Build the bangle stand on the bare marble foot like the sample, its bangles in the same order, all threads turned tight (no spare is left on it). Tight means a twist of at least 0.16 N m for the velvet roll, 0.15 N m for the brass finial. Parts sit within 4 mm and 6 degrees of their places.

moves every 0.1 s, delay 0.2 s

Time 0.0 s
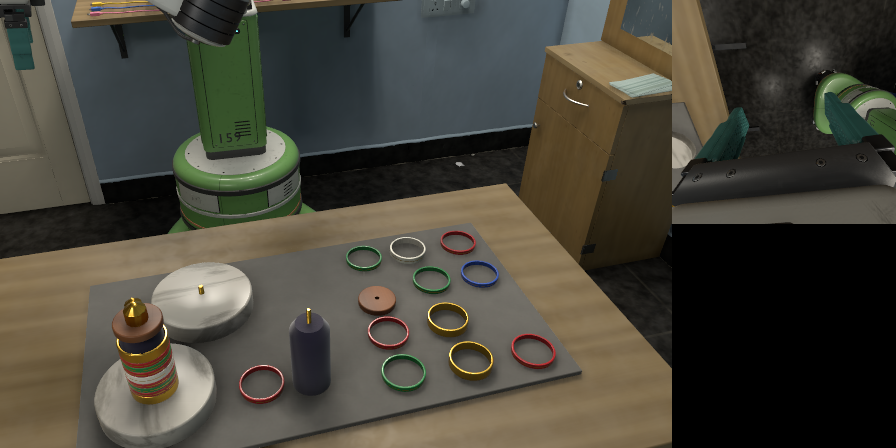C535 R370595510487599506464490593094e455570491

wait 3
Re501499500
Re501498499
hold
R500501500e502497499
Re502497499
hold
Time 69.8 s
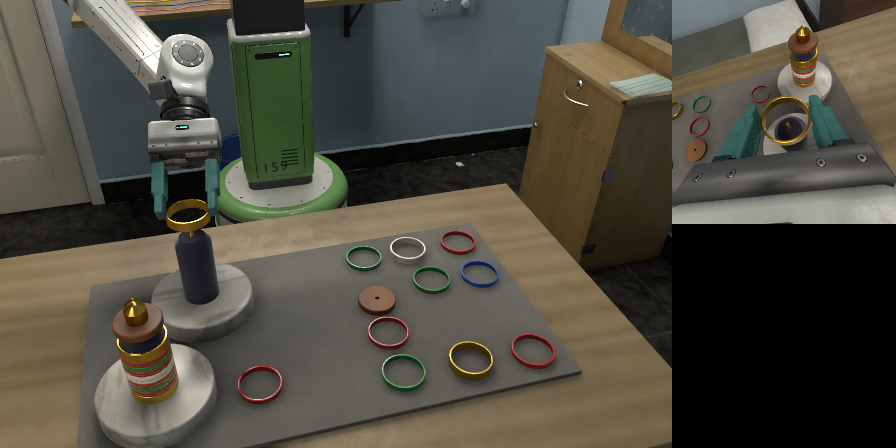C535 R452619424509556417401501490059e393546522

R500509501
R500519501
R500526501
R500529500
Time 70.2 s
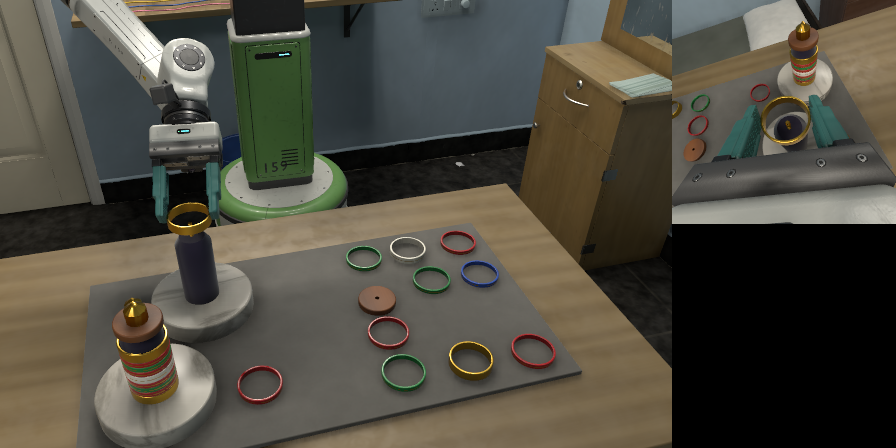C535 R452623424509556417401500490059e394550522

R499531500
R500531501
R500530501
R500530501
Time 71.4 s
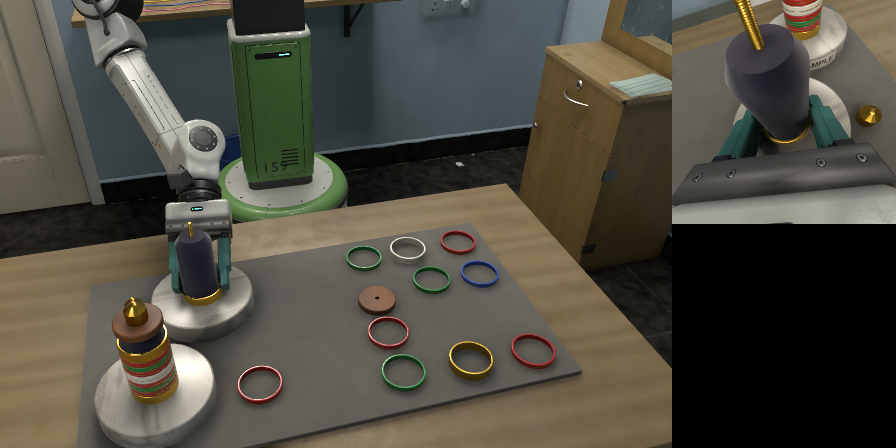C535 R452653424509555417401500490066e405576528

hold
hold
hold
R500489500
R500477500
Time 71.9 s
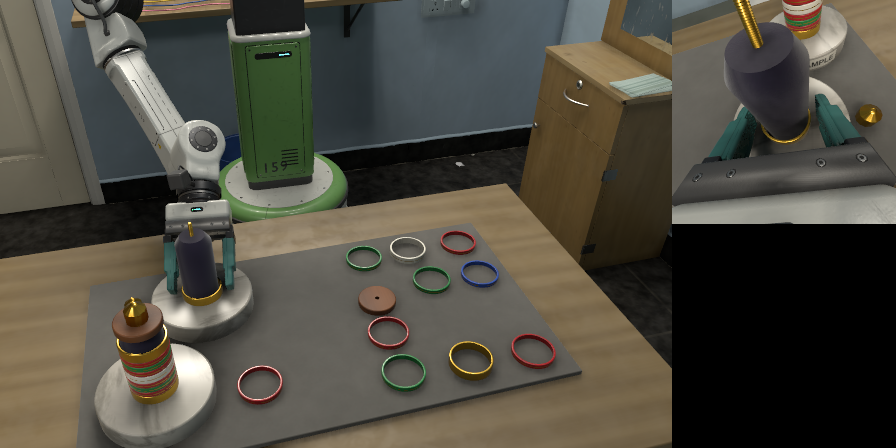C535 R452653424509555417401500490073e405576528

R500464500
R500454500
R499449500
R501448498
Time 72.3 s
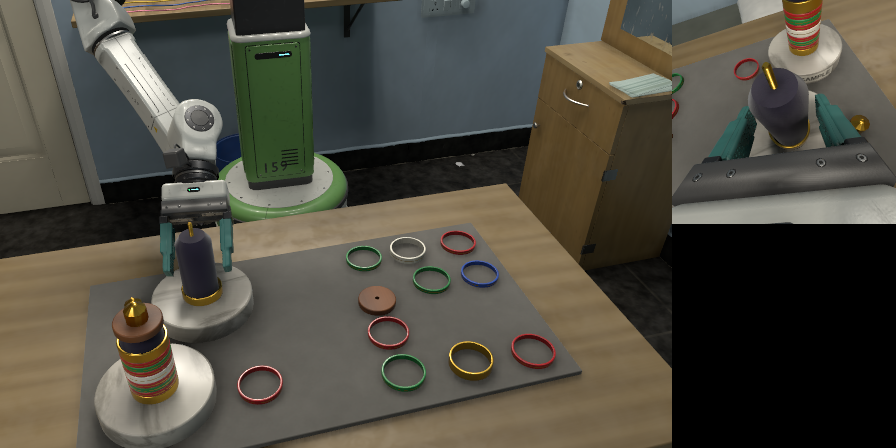C535 R452639424509555417401501490073e398564525

R506451492499502500500
R511457485499504500500
R519473473499507500500e508490462
R526489464499509500500e519508451
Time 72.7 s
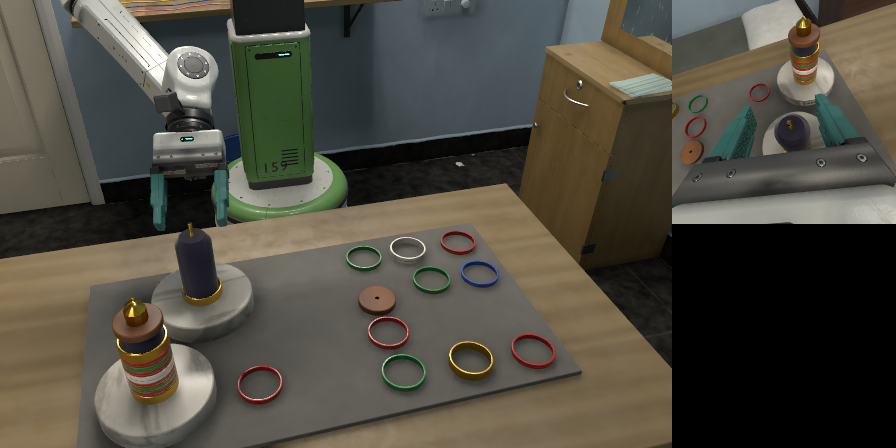C535 R455619421506555417400500493073e394547518

R530501460499510501500e528521447
R530508460499510501500
R527519464499509500500
R523530469499508500500
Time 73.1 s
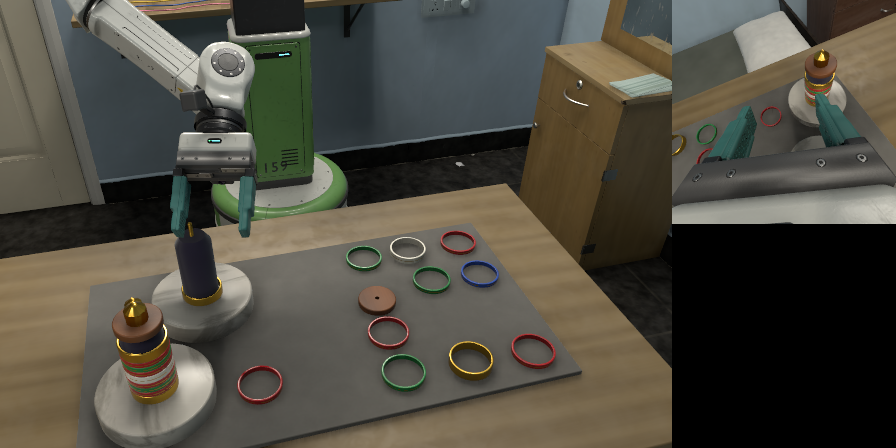C535 R466617404495554416400500506073e404553496

R518540476500507500500
R514546481500505500500
R511548485499504500500
R509547489499503500500
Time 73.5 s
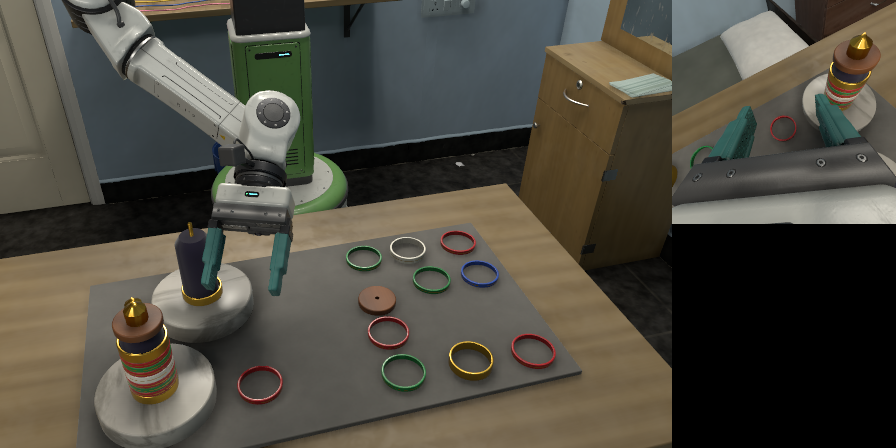C535 R474633393486554417401500516073e419567485

R506538492500502500500
R504526495500502500500
R502512497
R501504500
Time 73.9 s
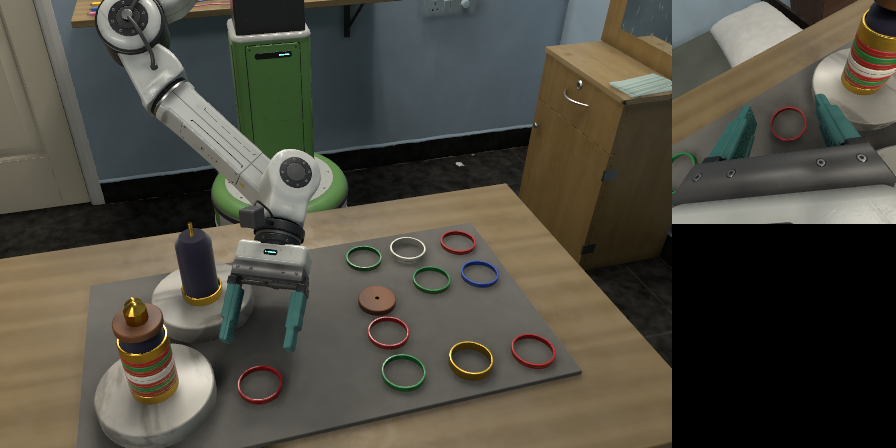C535 R477649389483553417402500520073e429578483

hold
hold
R499510495
R498520490
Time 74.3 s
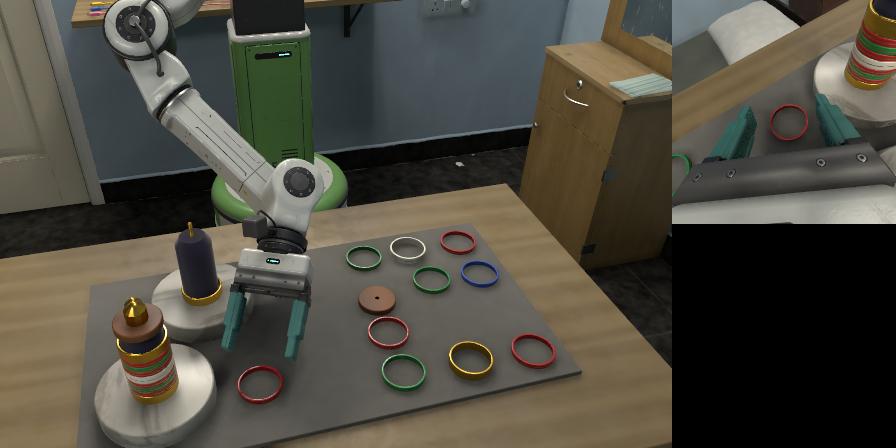C535 R477650389483553417402500520073e430578483

R499524491e515516502
R500522495e513519508
R500514499e508514508
hold
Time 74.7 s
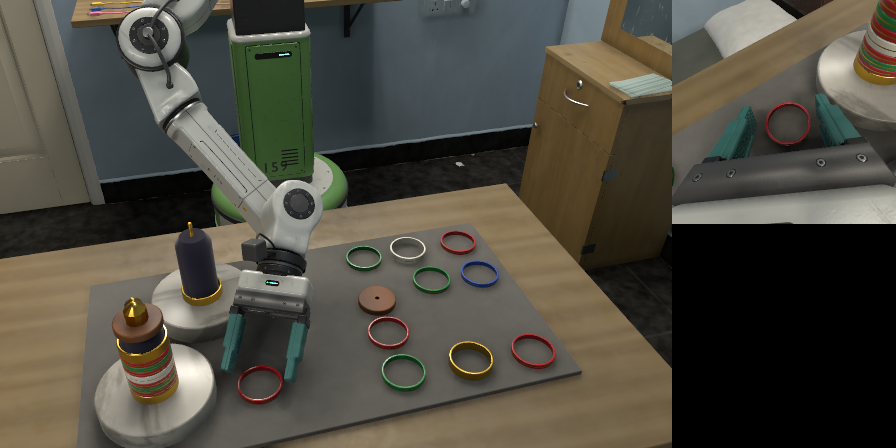C535 R477659386483553417402500520073e435585484

hold
R500500500500500500481
hold
hold
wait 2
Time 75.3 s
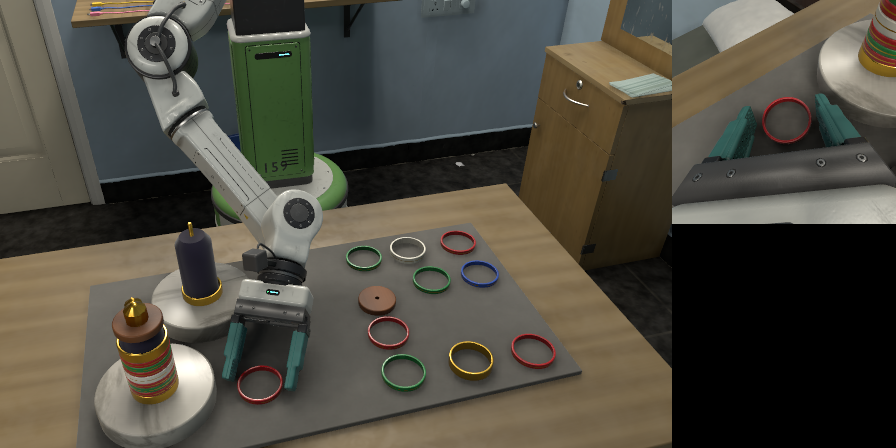C535 R477661386483553417402500520073e436586485

hold
hold
hold
R500499500500500500494
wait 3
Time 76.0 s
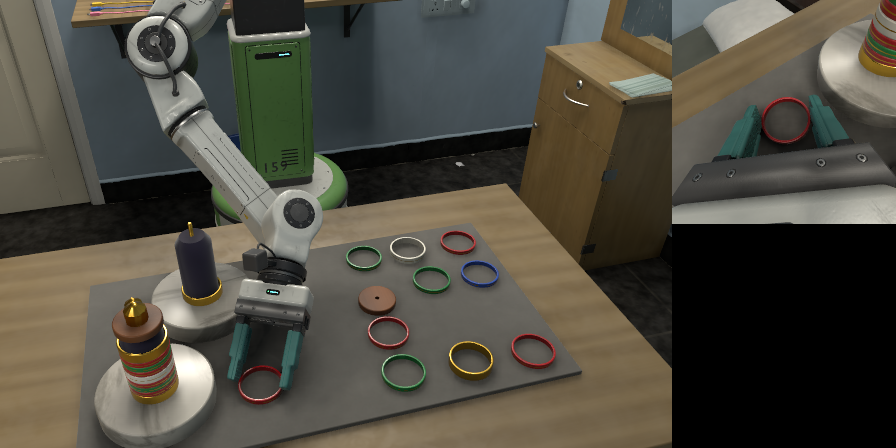C535 R477661385483553417402500520059e436586485

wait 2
R499489501
R498476502
R493464509500501500500
R489456516500503500500
R484454522500504500500
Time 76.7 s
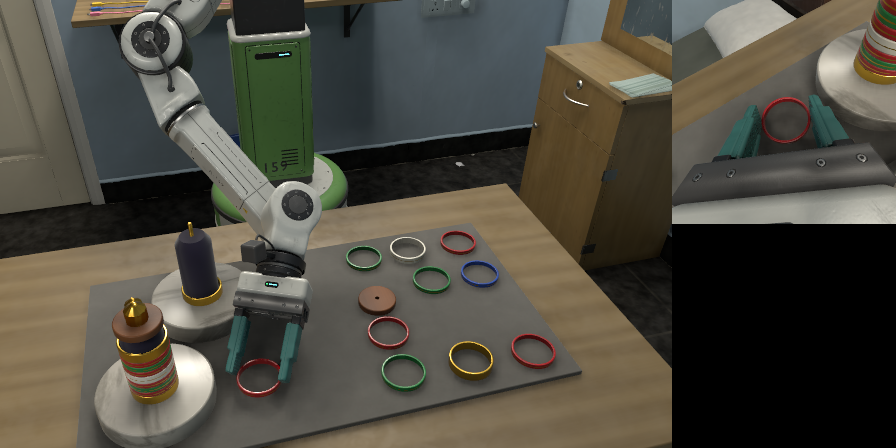C535 R476654386483553417402500520059e430582486

R482455526500504500500
R481455527500504500500
R481456528500505500500
R478461532500506500500
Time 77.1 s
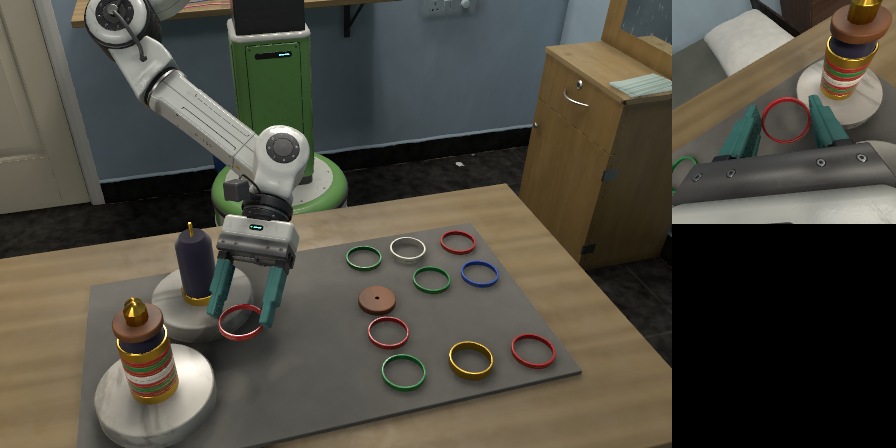C535 R470634396479554418403500525059e417573493

R475468536500506500500
R472480540500507501500
R471492542500507501500
R476500534499506500500
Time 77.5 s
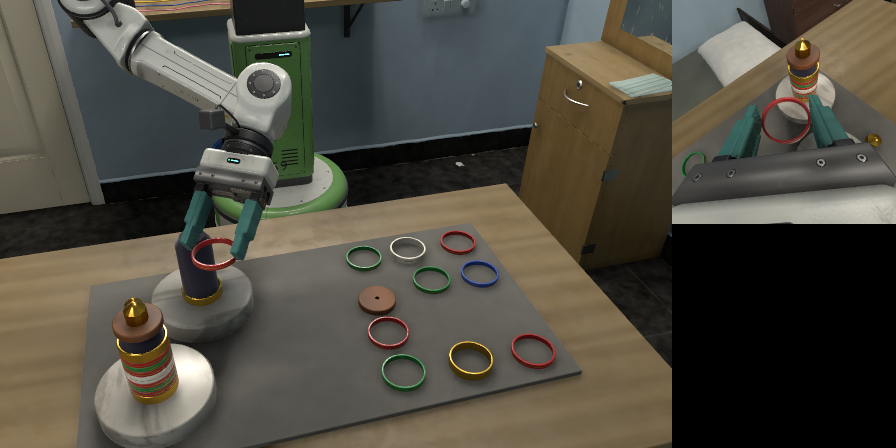C535 R460619411472554420406500533059e407568504

R483502524499504500500
R492502512500502500500
R497501504
hold
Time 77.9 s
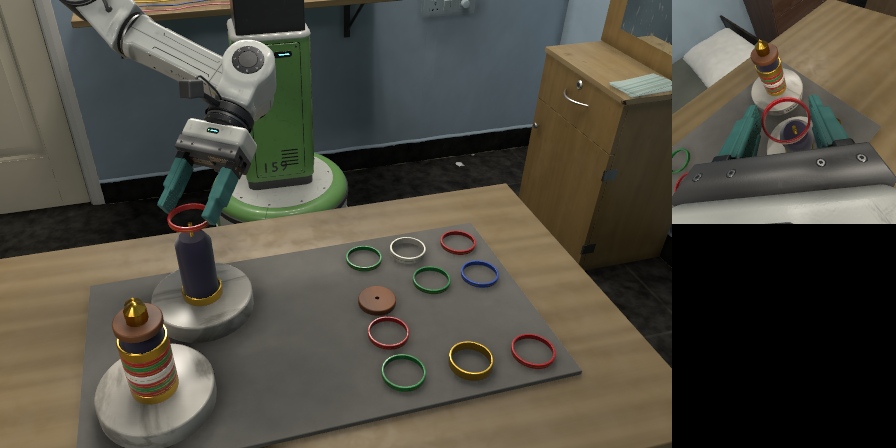C535 R451619424466553422408500540059e403567514

hold
R500511500
R501522501
R501530501
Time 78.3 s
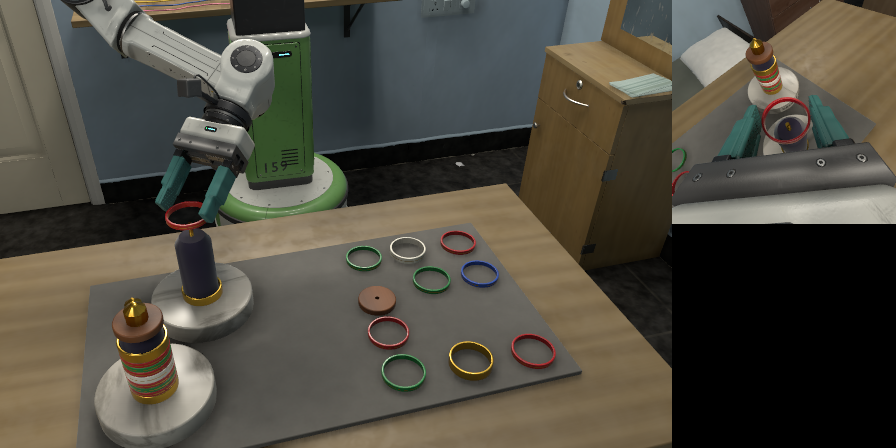C535 R451620424466553422408500540059e403568514

R500533500
R500534500
R500534500
R500534501
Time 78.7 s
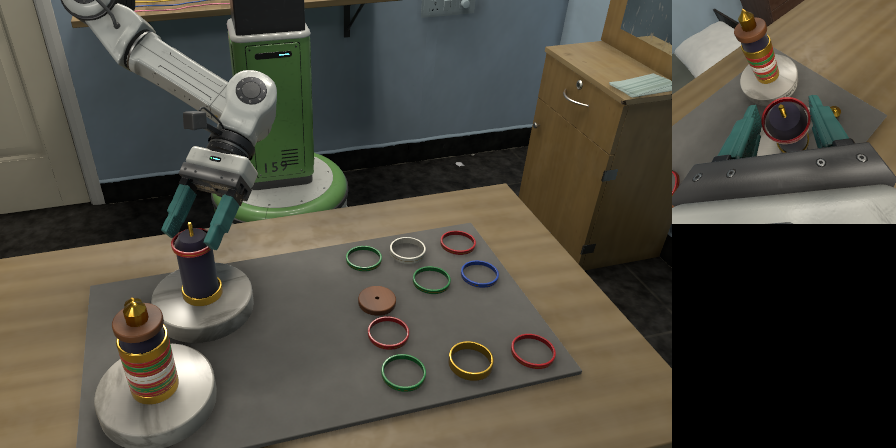C535 R451634424466553422408500540059e406574514

R500533501
R500526501
R500518500500500500514
R500509500
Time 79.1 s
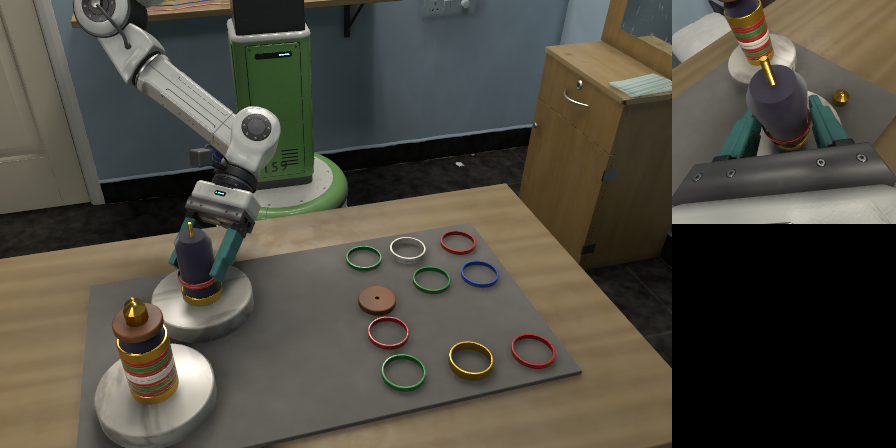C535 R451648424466553422408500540059e410580514

hold
hold
hold
hold
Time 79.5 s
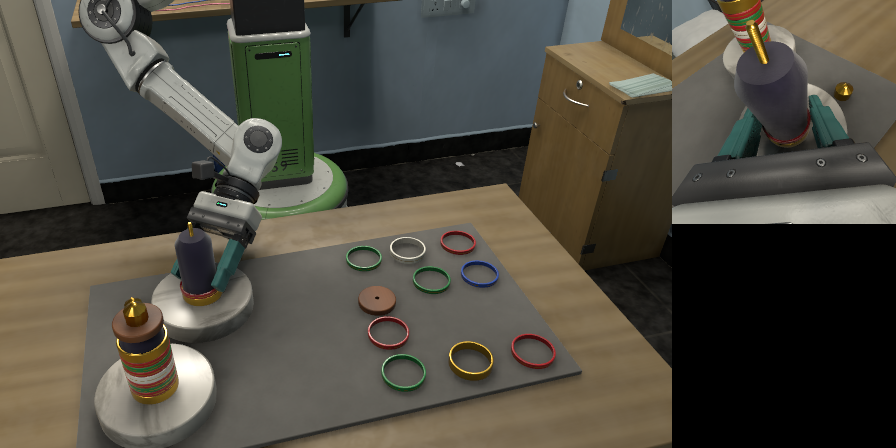C535 R451650424466553422408500540068e411581514

hold
hold
R501490503
R503479507
R505467511
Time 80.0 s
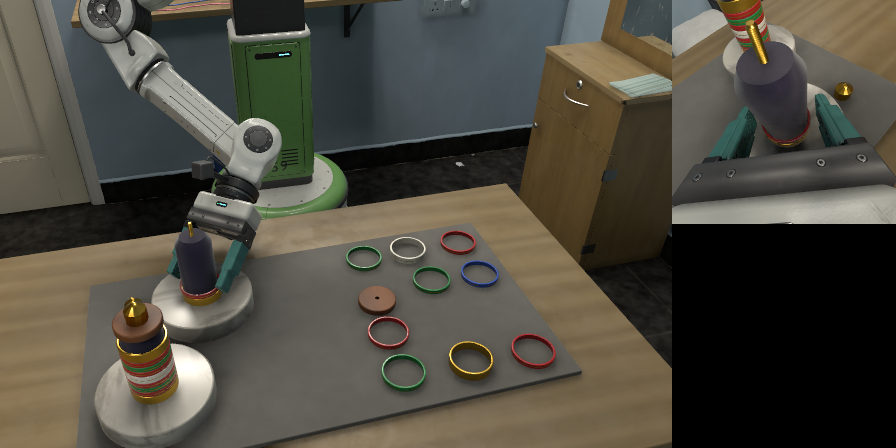C535 R451649425466553422408500540073e411580514

R507458514
R510453514e489486506
R515454510500498500500e493489500
R527468497500495500500e503497486
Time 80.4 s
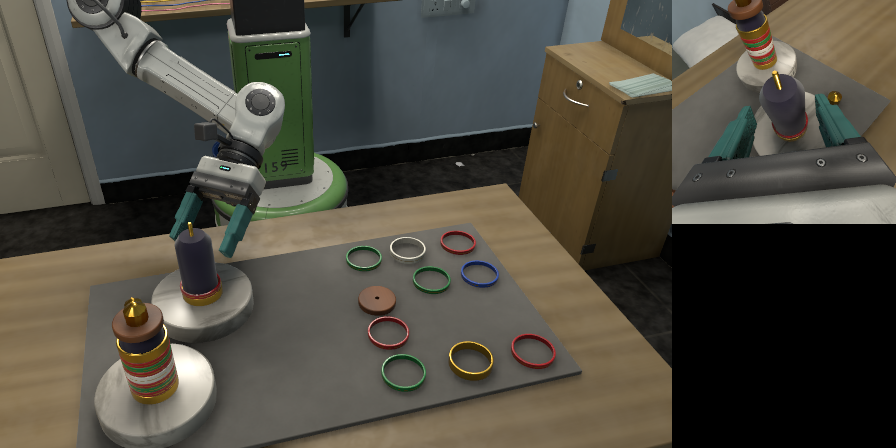C535 R455632430466553422408500540073e406574517

R539483484500493500500
R547494476500491500500
R548501474500490500500
R547507474500490500500
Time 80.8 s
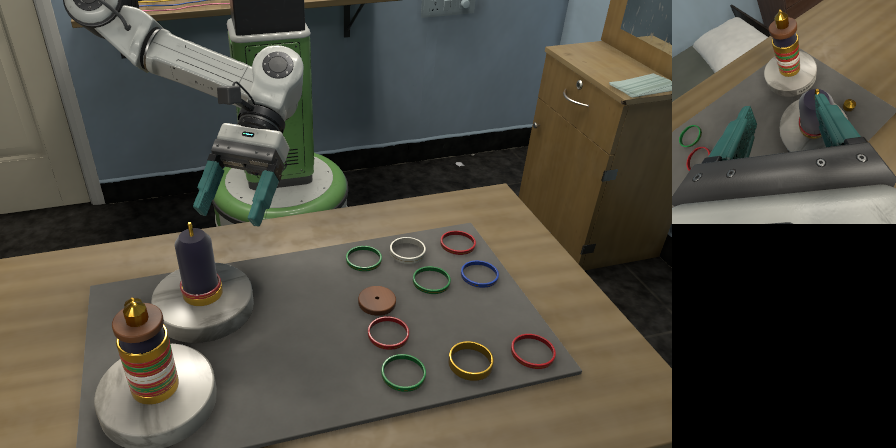C535 R467623427473554420405500532073e408574511

R546512474499490500500
R545517475499491500500
R544520476500491500500
R542523477500491500500
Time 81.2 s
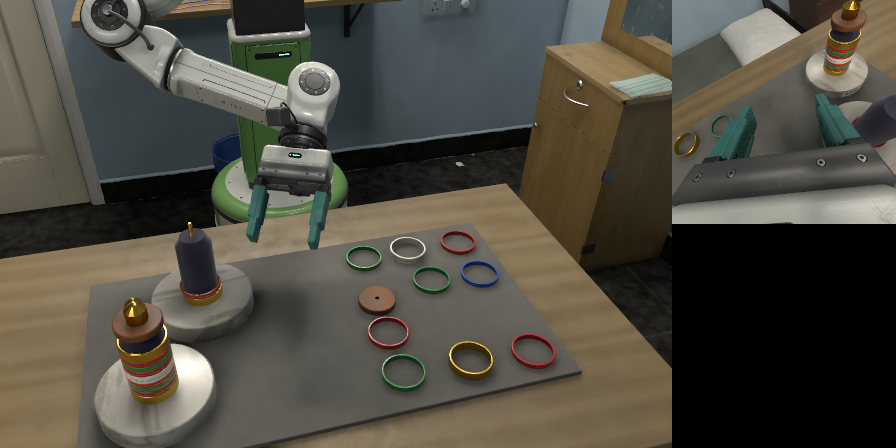C535 R489628414485553416401500517073e421579493

R541525478500491500500
R541526478500491499500
R540527478500491499500
R539526478500491500500
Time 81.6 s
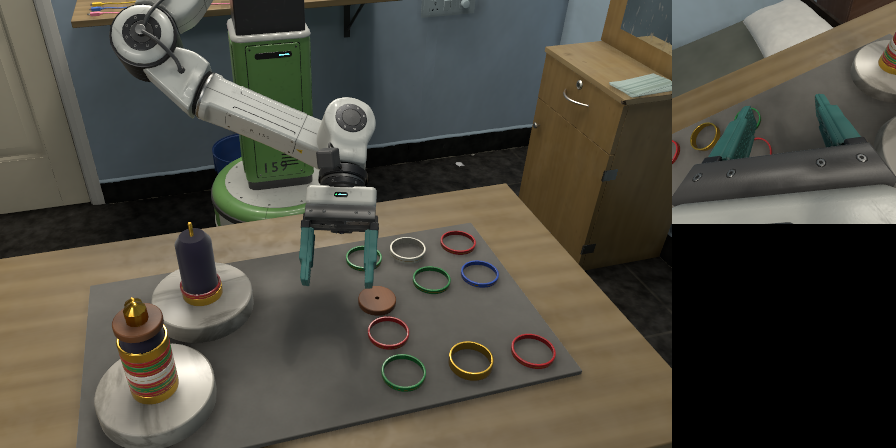C535 R507638404496553415400500504073e435583483

R538524480500492500500
R529519485500494500500
R520513490500495499500
R510507494
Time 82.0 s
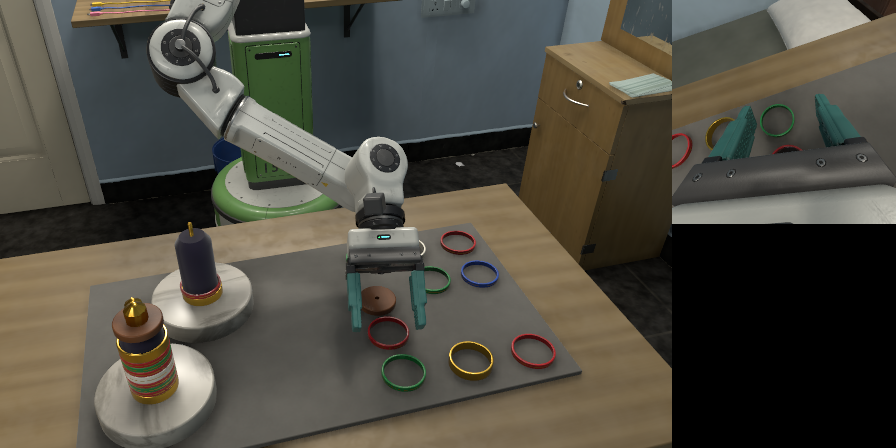C535 R523648395505553416400499493073e448586476

hold
hold
hold
hold
hold
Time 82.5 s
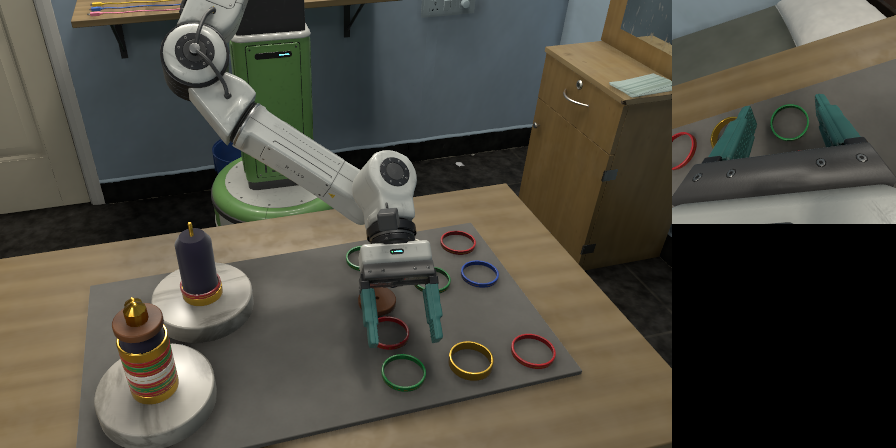C535 R525650393508553416400500491073e451586476

R499499500
hold
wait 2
R500510496
R501520491
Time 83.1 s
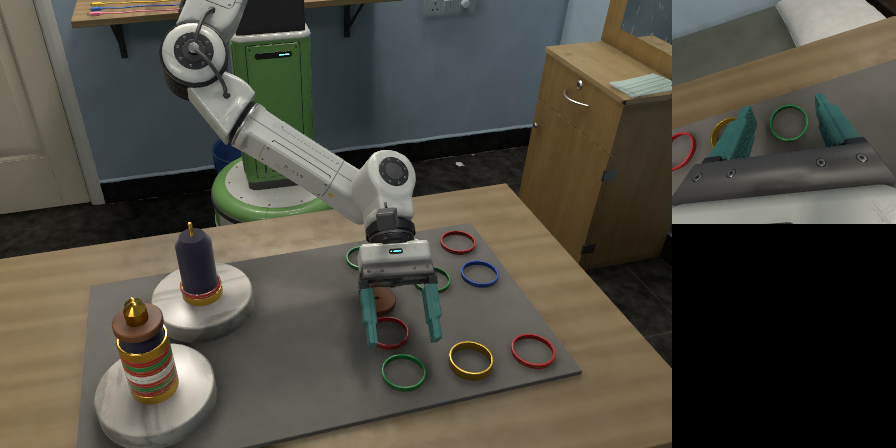C535 R525650393508553416400500491073e450586476

R501524492
R501522495
R500514498
R500505500
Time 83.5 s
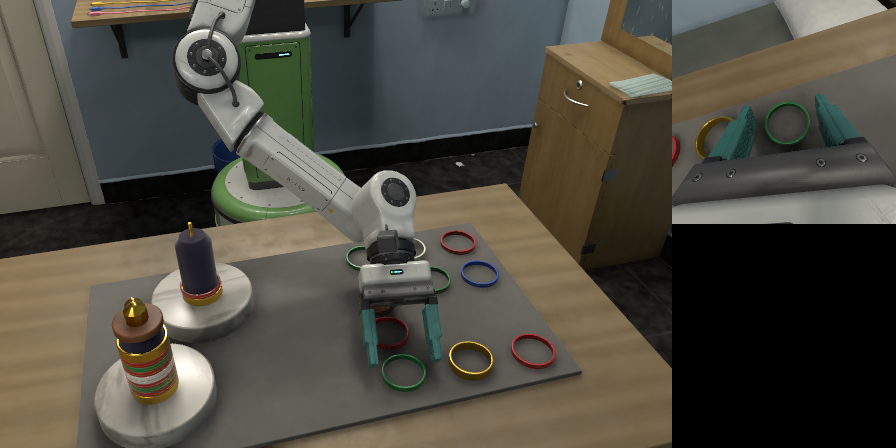C535 R525659390508553416400500491073e456589476

hold
R500500501500500500481
hold
hold
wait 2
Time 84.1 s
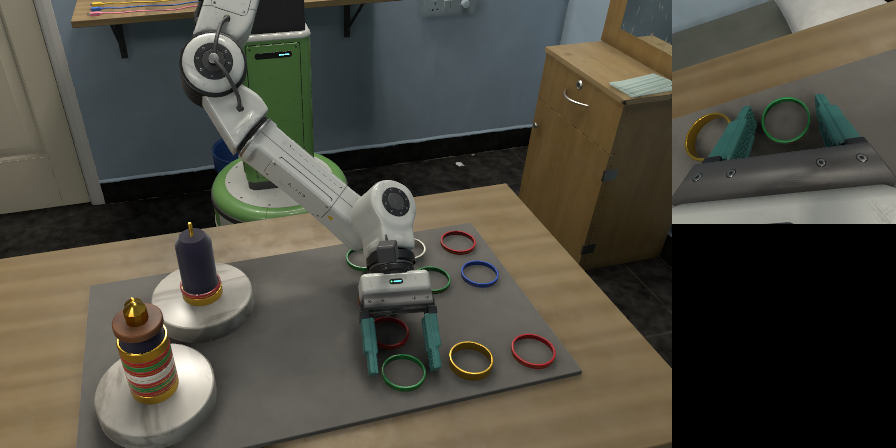C535 R525661390508553416400500491073e456590477

hold
hold
hold
R499488500500500500495
R496476501500501500500
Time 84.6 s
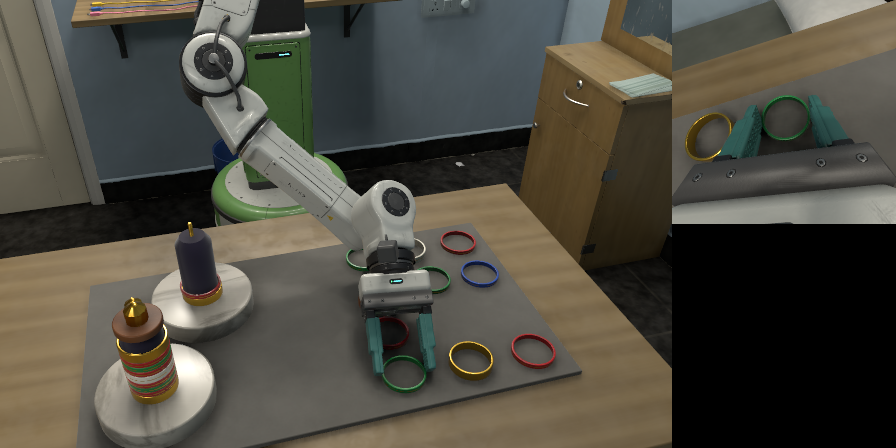C535 R525661390508553416400500491058e456590477

R483468507500503500500
R470466513500504500500
R460468517500506500500
R455472519500507501500
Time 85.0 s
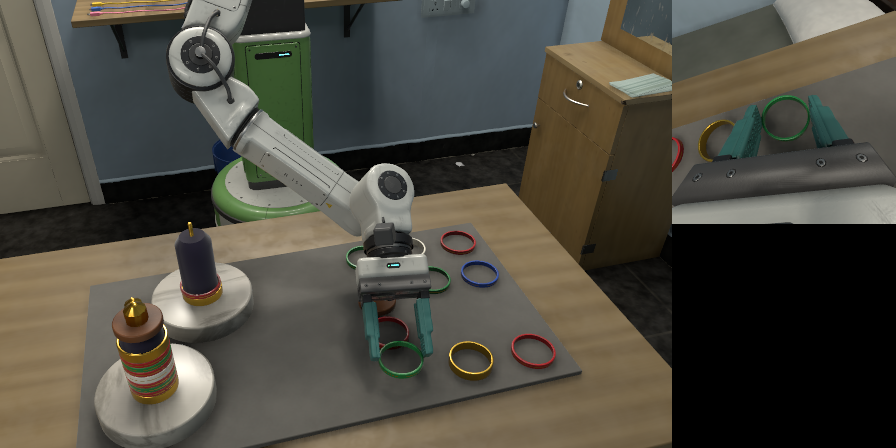C535 R520650392506553416400501493058e446585478

R453474520500507501500
R452474521500507500500
R453474521500508500500
R453474520500508500500
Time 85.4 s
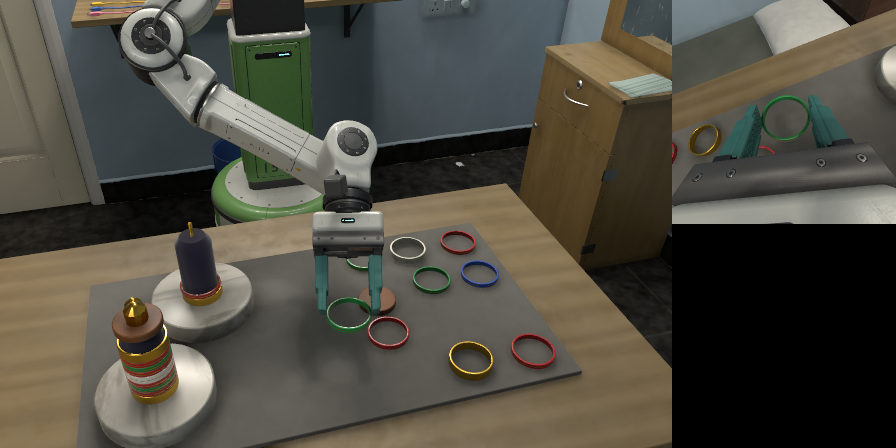C535 R502638401498553415400500503058e429580486

R453474520500507500500
R453474520499507500500
R453475521500507501500
R452477521500508501500
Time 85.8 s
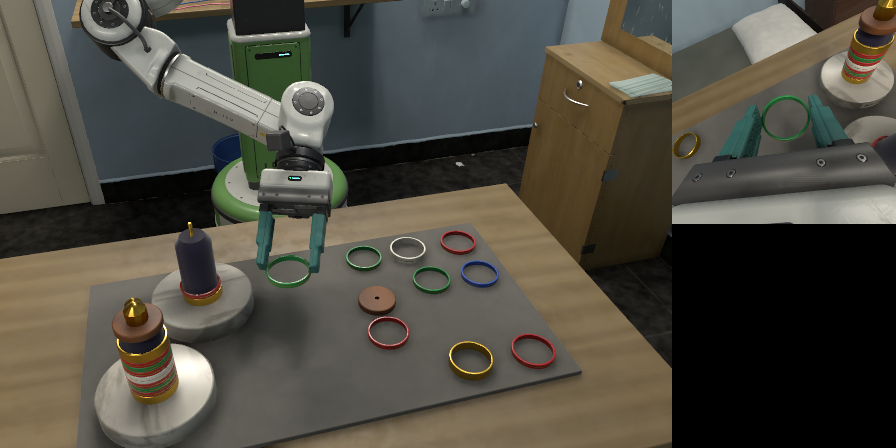C535 R482627410489554416401500513058e414573497

R450483522500508500500
R452490521500507500500
R461497517500506500500
R473501512500505500500
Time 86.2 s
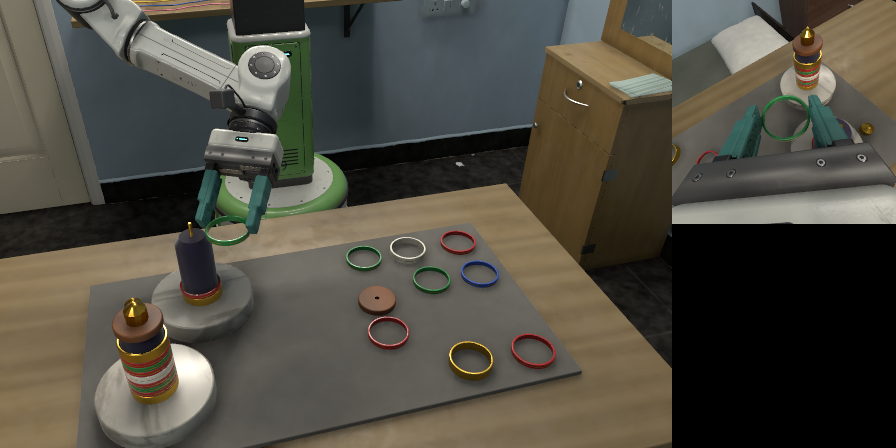C535 R461619420480553418403500524058e402565512

R487501506
R496500502
hold
hold
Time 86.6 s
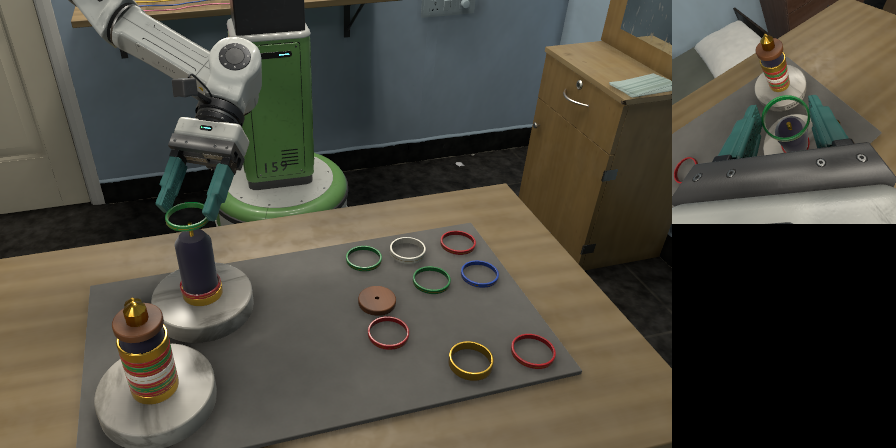C535 R451619424475553419404500529058e400563517

R500509501
R501520502
R501528502
R501531502
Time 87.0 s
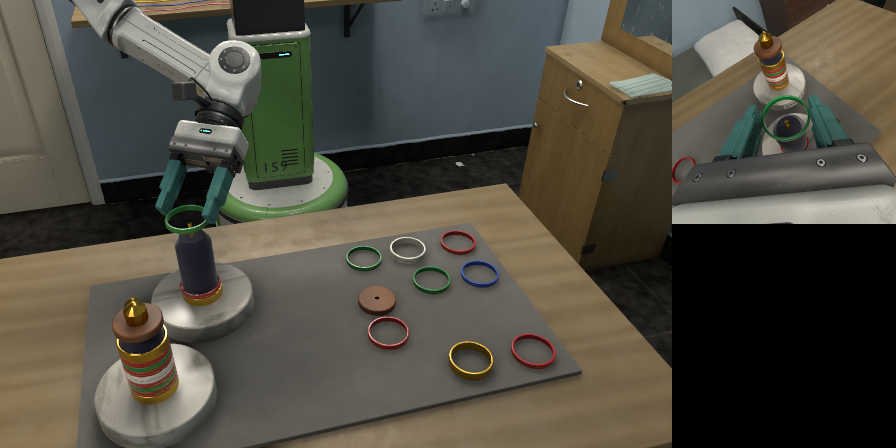C535 R451623425475553419404500529058e401565518

R500533501e509519505
R500533501
R500532500
R500531500
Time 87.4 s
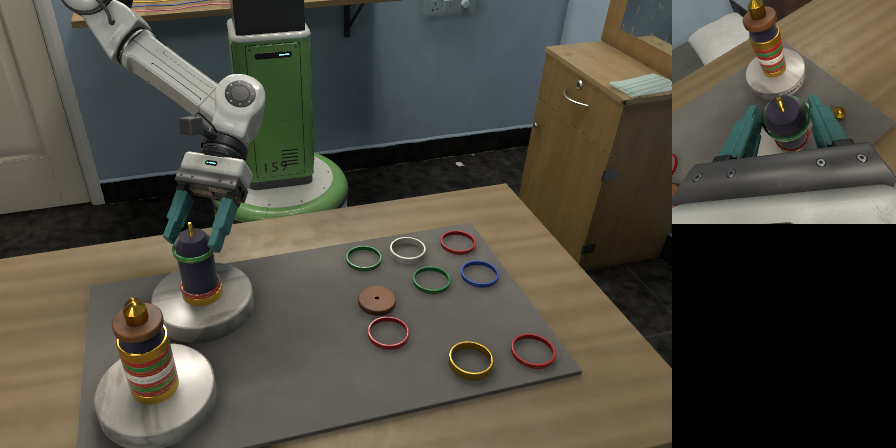C535 R451637425475553419404500529058e405573519

R500524500
R500517501500500500515
R500508501
hold
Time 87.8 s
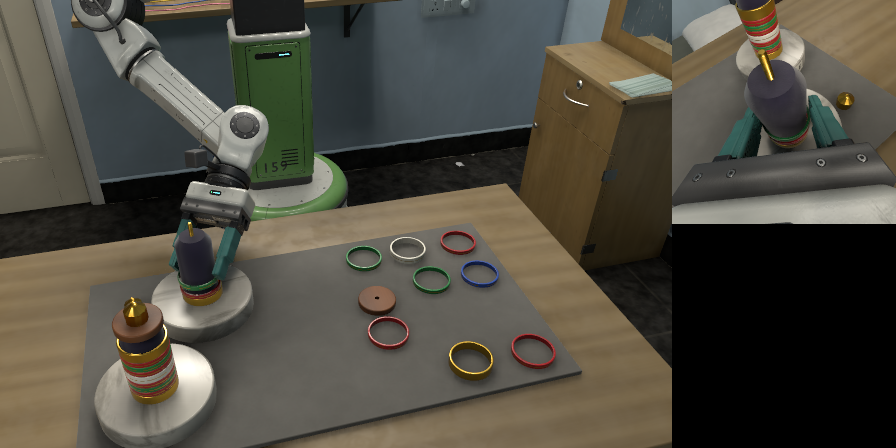C535 R451647425475553419404500529058e408578519

R500500500
hold
hold
hold
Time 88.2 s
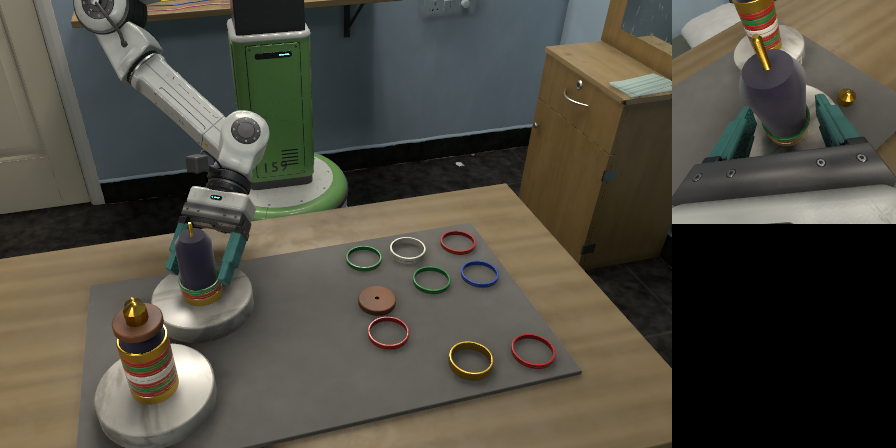C535 R451648425475553419404500529073e408579519

hold
R501489503
R502478508
R503465512
R505456515
R510452515500499500500e488482506
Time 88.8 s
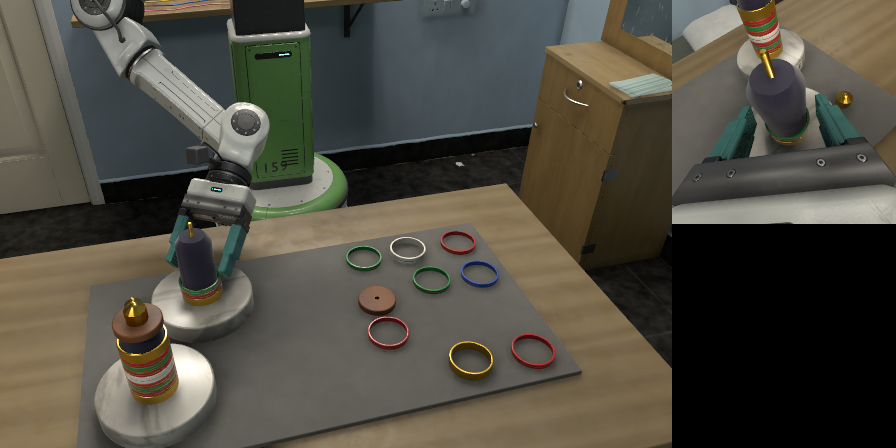C535 R452642427475553419404500529073e405575521

R517454512500498500500e493487500
R532469501500495500500e503498484
R546486490500493500500e514510470
R552500484500492500500e522517464
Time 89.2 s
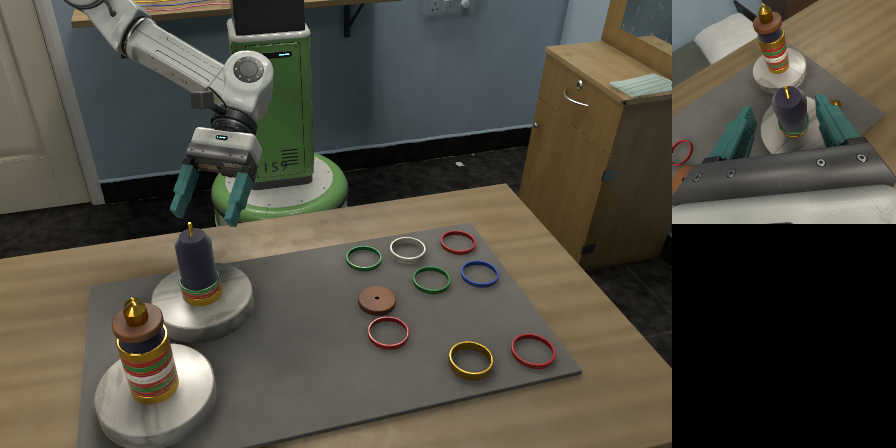C535 R458623433477553419404500527073e402569519

R552508483501491500500e525518465
R551514484501491500500
R549519484500492500500
R547524485500492500500
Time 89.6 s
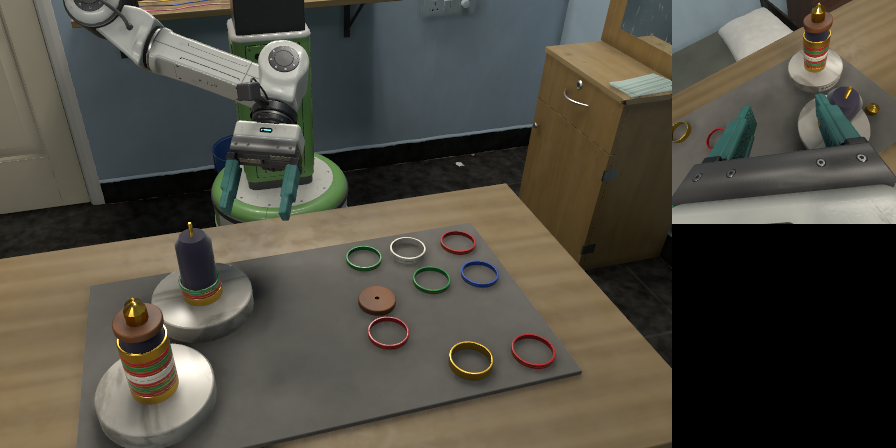C535 R480623426488554417401500515073e413577504

R545528486500492500500
R543530487501492499500
R543530487501492499500
R542530487501492500500
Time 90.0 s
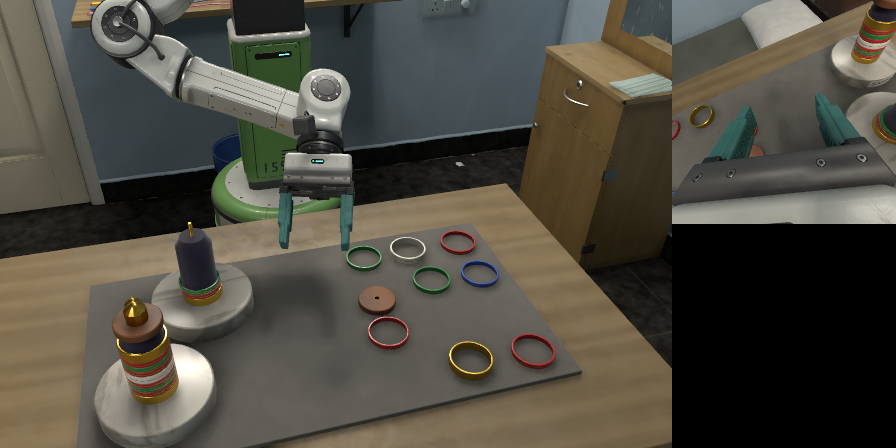C535 R500634419497555416400500503073e426584494

R540529487500493500500
R532523490500495500500
R522515494500496500500
R510507497
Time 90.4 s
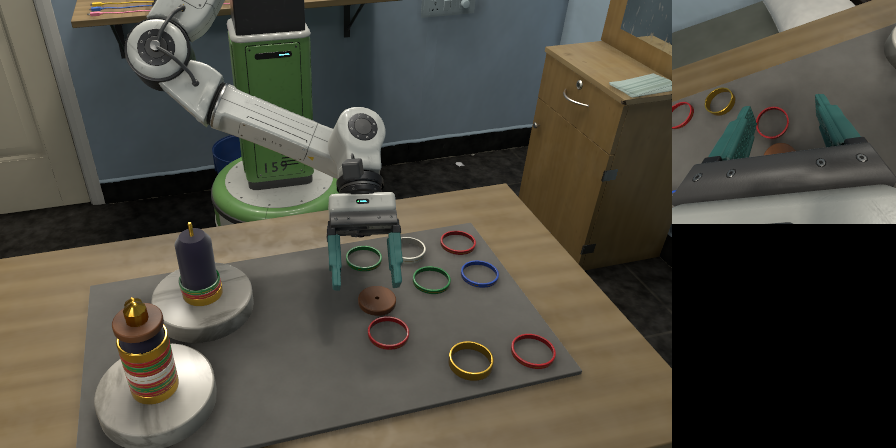C535 R517647413506555417400500493073e439590487

R503502499
hold
hold
R500509495
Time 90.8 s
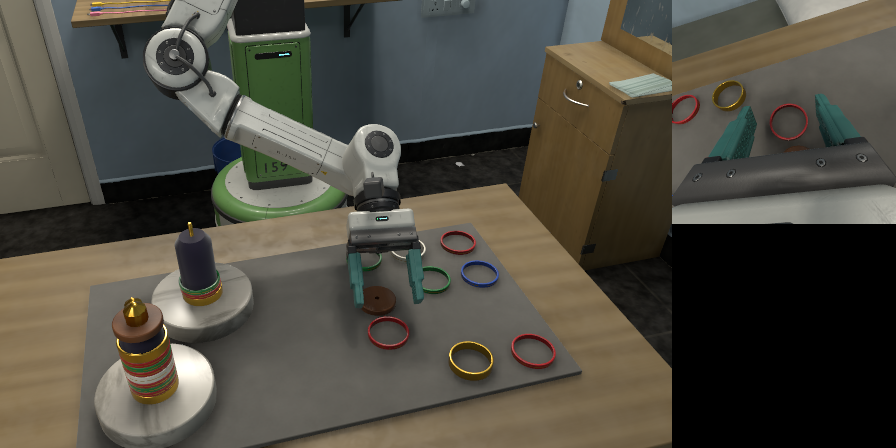C535 R521650412508555417400500490073e441590486

R501520490
R501525491
R501522495
R500514499
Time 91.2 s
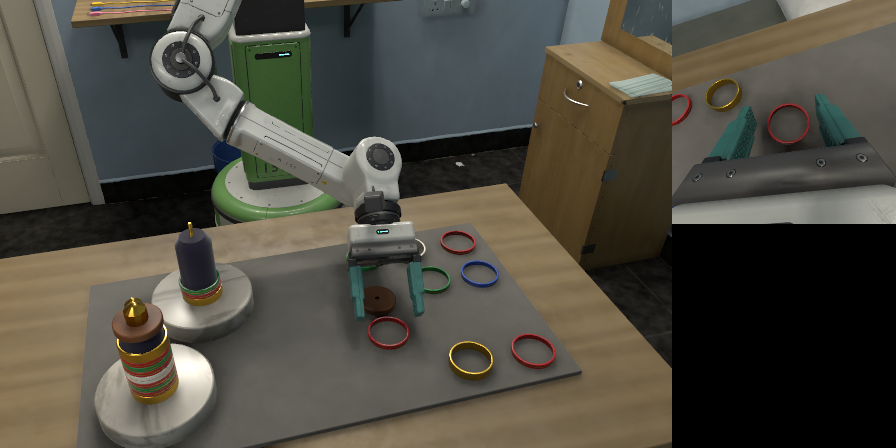C535 R521657409508555417400500490073e445592486

hold
hold
R500499500500500500481
hold
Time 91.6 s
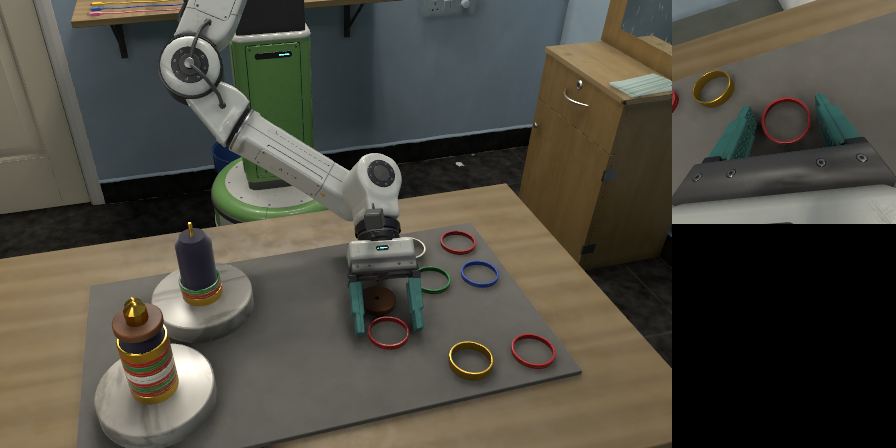C535 R521660409508555417400500490073e446593486

hold
hold
hold
hold
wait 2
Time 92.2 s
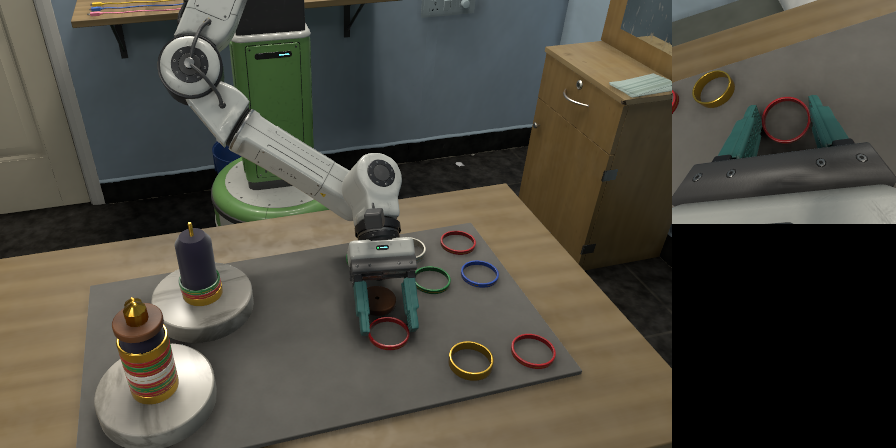C535 R521660409508555417400500490058e446593486

R500500500500500500495
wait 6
R500490500
R497479501e490495501
R486470503500501500500
R474466505500502499500
R463467507500503500500
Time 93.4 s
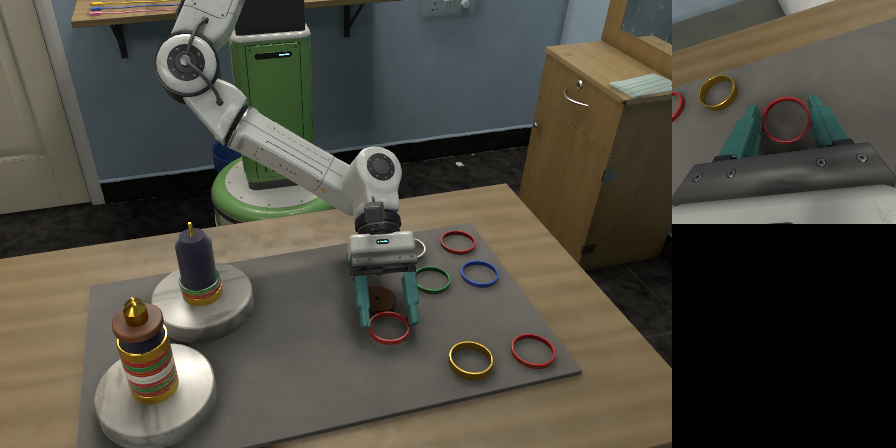C535 R520655409508556417400500490058e442591487

R458471508500504500500
R456473509500504500500
R456473509500504500500
R456473509500504500500
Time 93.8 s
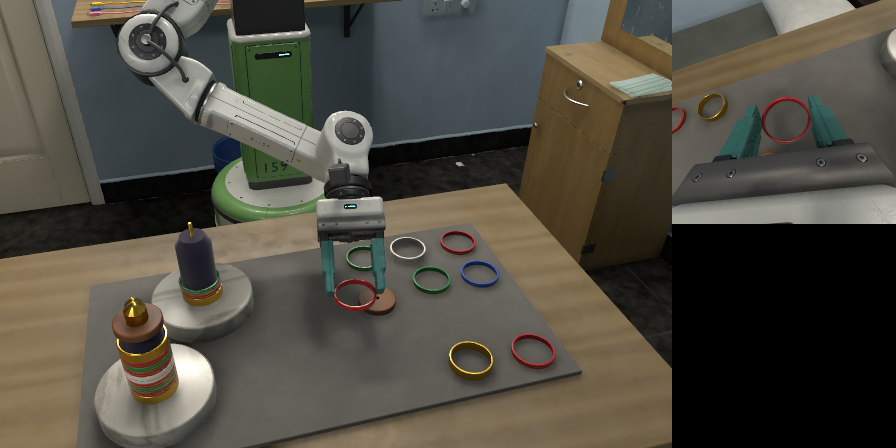C535 R505641412504555417400500495058e426583492

R456473509500505500500
R456473509500505500500
R456474509500504500500
R455476509500504501500e471474527
